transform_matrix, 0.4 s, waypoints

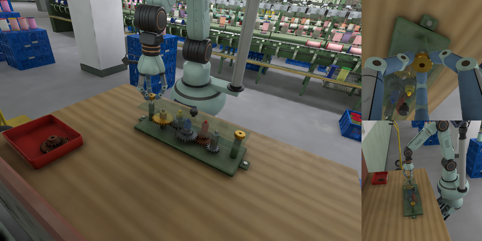R 352 30 126, 0 0 -100, -99 11 0, 25, tips 0 -20 146, 18 11 146, -18 10 147. Base. Camera 841 449 446, -72 -42 -55, -54 84 8
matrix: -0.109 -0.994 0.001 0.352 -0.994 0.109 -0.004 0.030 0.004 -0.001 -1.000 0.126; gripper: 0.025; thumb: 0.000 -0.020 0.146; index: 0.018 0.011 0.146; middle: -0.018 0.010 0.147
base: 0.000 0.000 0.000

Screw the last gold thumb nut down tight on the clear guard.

matrix: -0.109 -0.994 0.001 0.352 -0.994 0.109 -0.004 0.030 0.004 -0.002 -1.000 0.117; gripper: 0.010; thumb: 0.000 -0.004 0.138; index: 0.000 0.001 0.135; middle: 0.003 -0.003 0.134
